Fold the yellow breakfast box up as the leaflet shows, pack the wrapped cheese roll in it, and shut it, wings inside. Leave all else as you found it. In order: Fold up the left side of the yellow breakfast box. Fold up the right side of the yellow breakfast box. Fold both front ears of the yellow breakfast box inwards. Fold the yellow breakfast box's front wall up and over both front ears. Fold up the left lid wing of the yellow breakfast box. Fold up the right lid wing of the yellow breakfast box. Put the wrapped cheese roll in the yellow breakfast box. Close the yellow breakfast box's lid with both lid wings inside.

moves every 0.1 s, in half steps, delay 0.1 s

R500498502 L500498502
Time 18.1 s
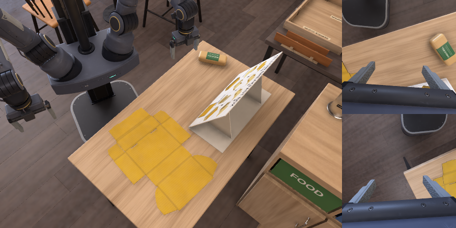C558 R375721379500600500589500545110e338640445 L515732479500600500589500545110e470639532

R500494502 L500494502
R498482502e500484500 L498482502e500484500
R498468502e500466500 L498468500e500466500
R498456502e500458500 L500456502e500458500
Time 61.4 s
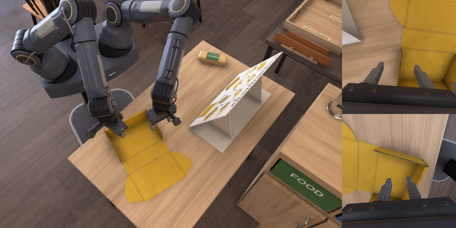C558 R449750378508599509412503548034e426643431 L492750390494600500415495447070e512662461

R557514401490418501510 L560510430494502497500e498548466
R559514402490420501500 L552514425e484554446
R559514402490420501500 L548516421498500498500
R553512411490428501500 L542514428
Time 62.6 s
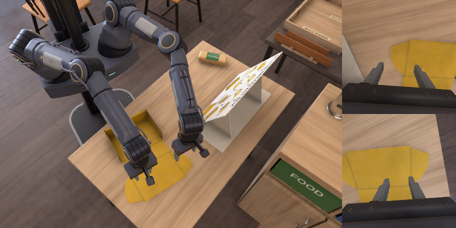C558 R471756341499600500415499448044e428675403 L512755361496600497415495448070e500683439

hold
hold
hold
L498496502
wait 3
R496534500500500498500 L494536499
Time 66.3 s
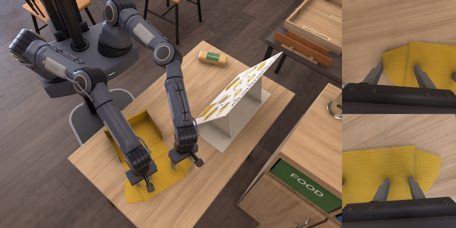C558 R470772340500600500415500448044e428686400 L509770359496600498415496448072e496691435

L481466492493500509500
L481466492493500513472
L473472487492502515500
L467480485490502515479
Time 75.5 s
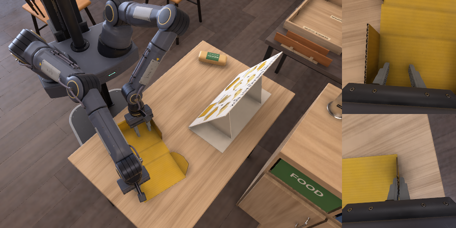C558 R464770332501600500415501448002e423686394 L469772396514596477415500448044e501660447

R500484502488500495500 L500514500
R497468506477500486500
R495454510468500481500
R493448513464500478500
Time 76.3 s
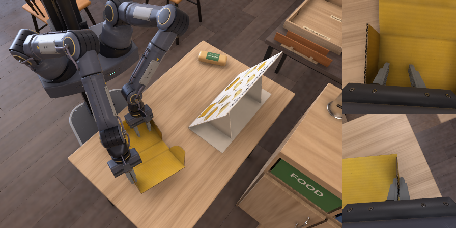C558 R461754336527586456415500448002e421647414 L469772395513597478415500448044e501660447

R477468530474500483500e401440431
R479470528474500483500e405466428
R476468534468500481500e437488451
R469466545457500473500e486502484
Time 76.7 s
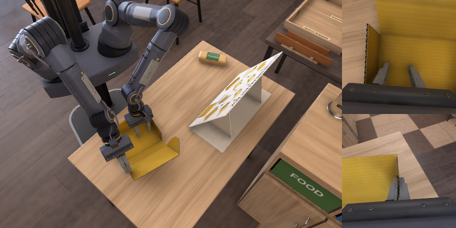C558 R457746343538567436414499448002e402638400 L468772395513597478414500448044e501660447

R466466557451500469500e539520516
R466474561449498469500e588546541
R466482561451498471500e611576554
R468490555457500473500e600592547
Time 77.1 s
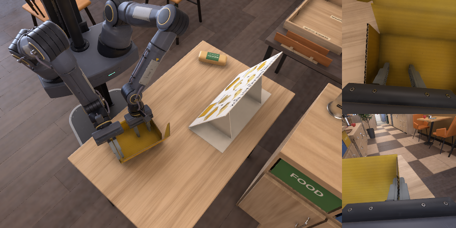C558 R448739357551521416414500448002e418649407 L468772395513596477414500448044e501660447

R476494542466498478524e575584536
R490498521483498490500e536544520
hold
hold
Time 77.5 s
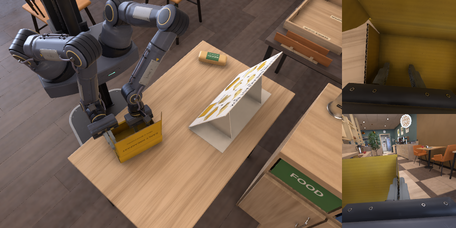C558 R445739362552503415415500448002e428660412 L468772395513597477414500448044e501660447

R500498500
hold
hold
hold
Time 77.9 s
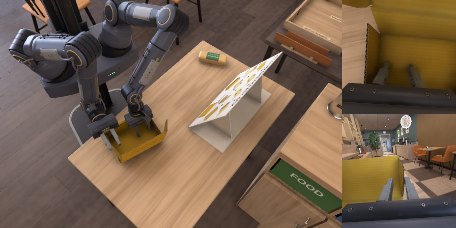C558 R445738362552503415415500448026e428660412 L468772395513596477414500448044e501660447

R495500508500500500524 L500506504
R486500523e515506526 L499484506
R486496519508504499515e511488533 L501448506
R499490486528512501500e473436511 L506406503
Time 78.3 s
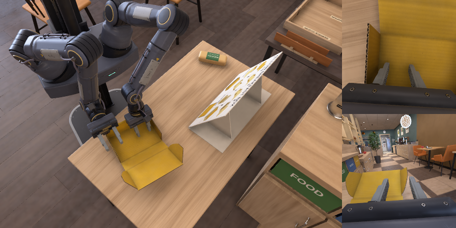C558 R444739365552504415415500448055e430659416 L468769396513597478415500448044e501657450

R511488451546520501505 L513394507500498500540
R517492435560524502500e390384460 L525424529502494502500
R521490432566526501500e363398442 L537452548504492504500
R520486440562522500500e377432445 L544474559504490504500
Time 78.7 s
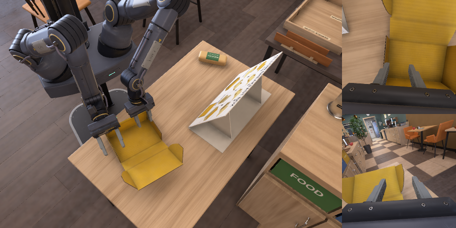C558 R447737354538536415408516466060e408637409 L473751400513597479416499445044e503644464

R517488450554518502500e421460472 L548486563504488502500
R516492457548516503500e468478501 L546494561504488502500
R515496467540514502500e495490510 L537496550502490502500
R515496473532512499500e495502493 L532498542502492502500
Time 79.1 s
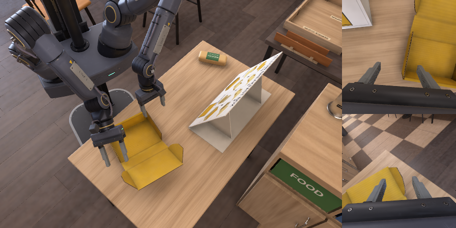C558 R451735342526567431404524488060e398630406 L483748413512598482421498439084e506639476

R513498475528510499500e477512465 L528500539502492502500
R511500475528510499500e462522444 L528500539502492502500
R509500471534512502500 L533498546502492502500
R514502463544516503500 L542498559504490502500
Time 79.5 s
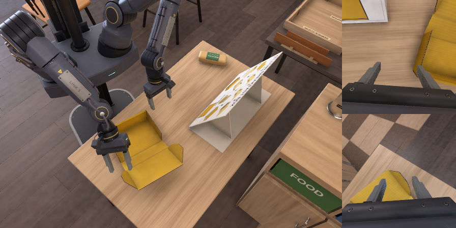C558 R454734336521581445404526502060e390635395 L490748422511598483425497434084e506636486

R518502458552520501500 L551500570504488504500
R518506460552518499500 L558500576504486504500e501488570
R518510462546516499500 L564498583504484504500
R515516467538514500500 L567498587504482504500
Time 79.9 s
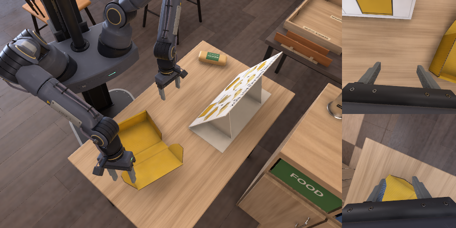C558 R458735327514596477405520525060e390654380 L503748437510599487432497427084e506633501

R512524477528510501500 L569502594506482505500
R506522485518508500500 L572504596506482505500
L573506594504482504500
R498500500 L570508596504482504500
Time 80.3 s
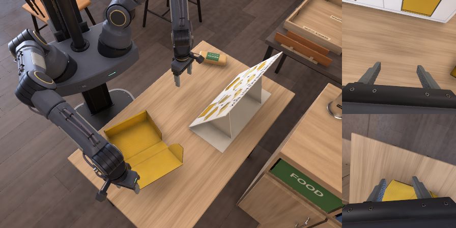C558 R461740322513599495407514535060e396668377 L519748458507599491443497418084e502631514

L572510598506482505500
R498498500500500500500 L574510598506482505500
L571508594506484505500
L572508596506482505500e510526543
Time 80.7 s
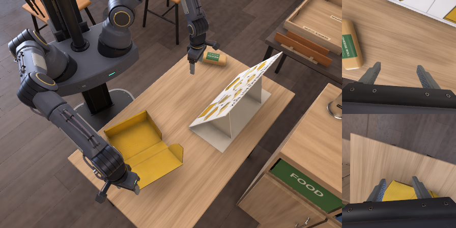C558 R461740322513599495407514535060e396668377 L535751479504600495455498411084e502633524

L571510594504482504500
L565512589504484504500
L554516576504486504500
L541520554504488502500
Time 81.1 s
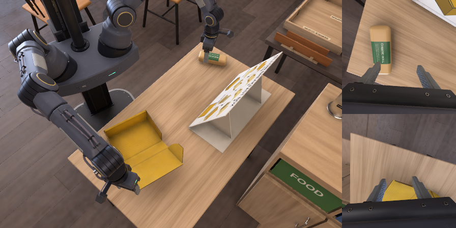C558 R461740322513599495407514535060e396668377 L552754501500600498468498405084e505640532

L523524531
L509522513502498500500
hold
hold
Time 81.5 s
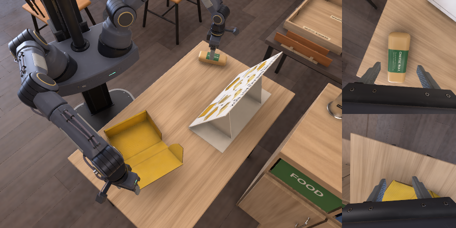C558 R461740322513599495407514535060e396668377 L555759505499600500471499404084e508645533

L496498502500500498500
L498498502
hold
L498498500
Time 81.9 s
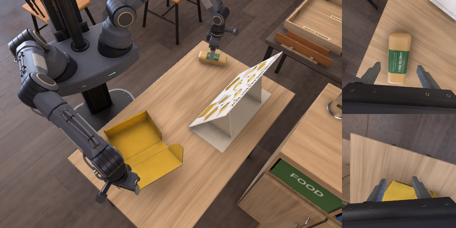C558 R461740322513599495407514535060e396668377 L555759505499600500471500404084e508644533

hold
L496498498
hold
hold
hold
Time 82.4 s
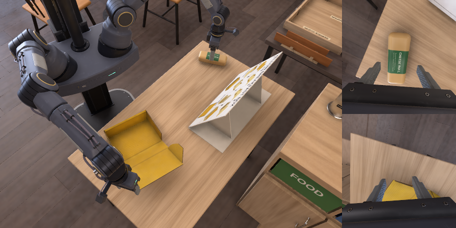C558 R461740322513599495407514535060e396668377 L555759504499600500471500404084e508644533

L500510504
L501522508
L501536506500500498500
L500546502
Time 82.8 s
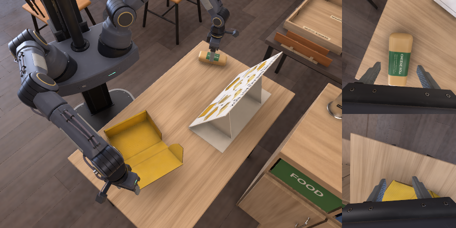C558 R461740322513599495407514535060e396668377 L556764506500600500471500404084e510647533

L498544500
L498536502
R496498502 L498518500
hold
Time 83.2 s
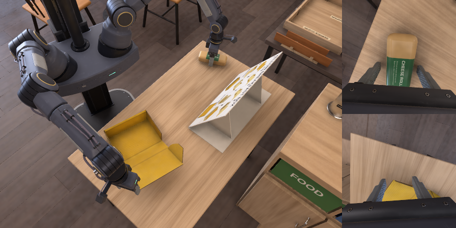C558 R461740322513599495407514535060e396668377 L556772505500600500471500404084e514653533

hold
L496498502500500500468
hold
hold
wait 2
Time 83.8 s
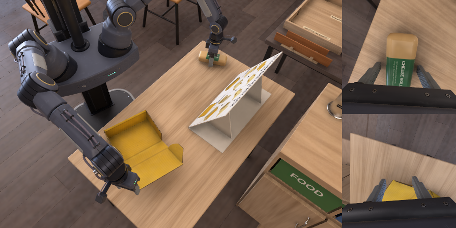C558 R461740322513599495407514535060e396668377 L556772505500600500471500404080e514653533

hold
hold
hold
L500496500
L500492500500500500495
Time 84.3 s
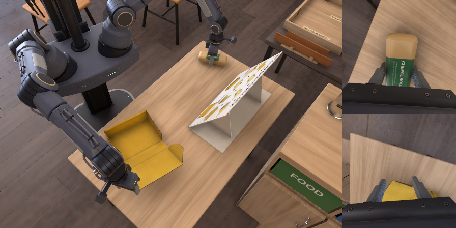C558 R461740322513599495407514535060e396668377 L556772505500600500471500404056e514653533

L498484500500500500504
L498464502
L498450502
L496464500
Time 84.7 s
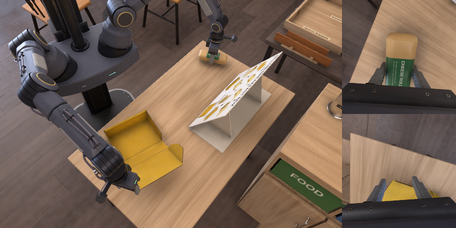C558 R461740322513599495407514535060e396668377 L556767506500600500471500404057e511648533

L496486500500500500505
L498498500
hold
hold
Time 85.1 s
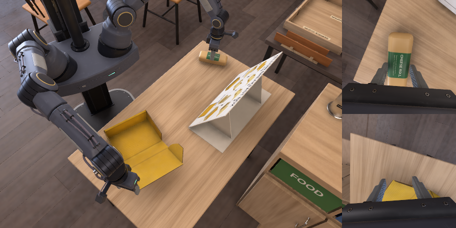C558 R461740322513599495407514535060e396668377 L556764505500600500471500404052e510647533

hold
hold
L498498502500500500532
hold
hold
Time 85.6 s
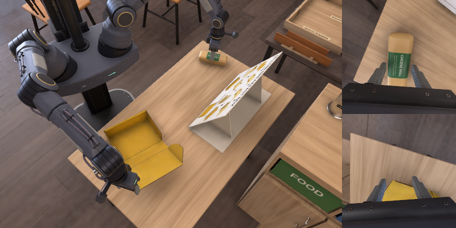C558 R461740322513599495407514535060e396668377 L556764506500600500471500404080e510647533

hold
L498506500
L500522500
L502534502
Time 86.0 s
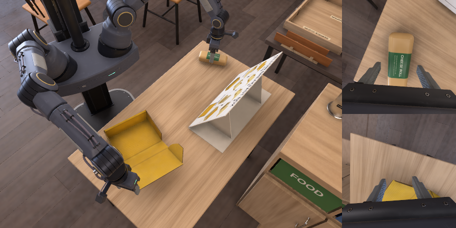C558 R461740322513599495407514535060e396668377 L556765505500600500471500404084e511649533

L500536502
L498524500
L498510500
hold
